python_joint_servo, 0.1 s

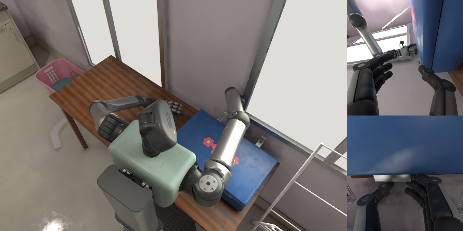R joints 92 -4 -136 42 -69 30 58, 653 -138 113, -3 -18 -98, 16 97 -18, 26, tips 0 -34 145, 23 9 145, 0 9 147, -23 4 144. L joints 28 56 -56 80 -16 62 25, 526 194 176, 21 -97 10, 28 -3 -96, 58, tips 0 39 145, 23 -36 146, 0 -36 146, -23 -36 146. Torso joints 779. Base. Camera -304 -334 1452, 49 34 -80, 57 -82 0
right.servo_j([1.614, -0.063, -2.366, 0.732, -1.196, 0.520, 1.011])
right.gripper.move(0.026)
right.move_thumb(0.000, -0.034, 0.145)
right.move_index(0.023, 0.009, 0.145)
right.move_middle(0.000, 0.009, 0.147)
right.move_ring(-0.023, 0.004, 0.144)
left.servo_j([0.491, 0.972, -0.972, 1.394, -0.285, 1.089, 0.444])
left.gripper.move(0.058)
left.move_thumb(0.000, 0.039, 0.145)
left.move_index(0.023, -0.036, 0.146)
left.move_middle(0.000, -0.036, 0.146)
left.move_ring(-0.023, -0.036, 0.146)
torso.move(0.779)
base.move(0.000, 0.000, 0.000)

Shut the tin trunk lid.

right.servo_j([1.609, -0.074, -2.375, 0.714, -1.196, 0.528, 1.004])
right.move_thumb(0.000, -0.034, 0.144)
right.move_index(0.023, 0.000, 0.144)
right.move_ring(-0.023, 0.005, 0.145)
left.servo_j([0.502, 0.964, -0.978, 1.378, -0.291, 1.095, 0.445])
left.move_index(0.023, -0.037, 0.147)
left.move_middle(0.000, -0.037, 0.146)
left.move_ring(-0.023, -0.037, 0.146)
torso.move(0.778)
base.move(0.001, 0.000, -0.001)
